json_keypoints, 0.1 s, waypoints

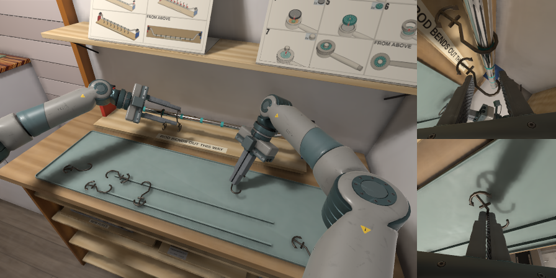R 688 -171 44, -35 29 -89, -65 -76 0, 3. L 837 96 143, 38 -84 -39, 72 0 70, 45. Base. Camera 196 -205 599, 75 20 -63, 28 -96 3
{"right": {"points": [730.0, -206.4, 150.9, 696.0, -162.2, 44.0, 680.7, -180.0, 44.1]}, "left": {"points": [792.2, 196.2, 190.6, 860.6, 95.4, 166.1, 813.8, 95.7, 120.7]}, "base": [0.0, 0.0, 0.000]}

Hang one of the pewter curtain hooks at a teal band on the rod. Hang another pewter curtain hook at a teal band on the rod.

{"right": {"points": [729.5, -206.0, 131.2, 694.8, -163.4, 24.1, 681.8, -178.8, 24.0]}, "left": {"points": [812.8, 197.0, 180.6, 877.6, 96.2, 152.6, 838.0, 96.5, 114.2]}, "base": [-0.1, -0.5, 0.000]}
